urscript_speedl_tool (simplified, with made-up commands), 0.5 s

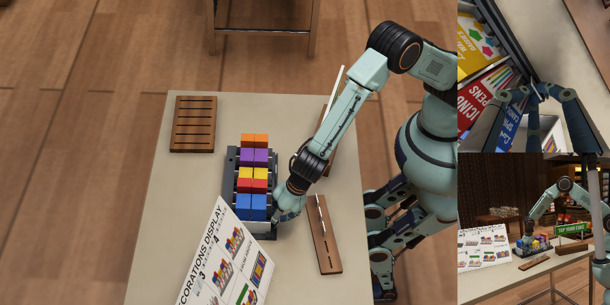R 110 1340 926, -28 96 4, 43 16 -89, 5, tips 0 -8 147, 12 7 148, -8 5 147. Base. Camera 1389, -2 75 66, 100 2 0

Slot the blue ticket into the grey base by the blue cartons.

speedl(in_tool([0.020, 0.011, -0.036, -0.13, 0.15, 0.02]), a=5)
rq_move(231)
set_thumb([0.000, -0.011, -0.001])
set_index([-0.002, -0.002, -0.002])
set_middle([-0.004, 0.002, -0.001])
set_base([0.000, 0.000, 0.000])
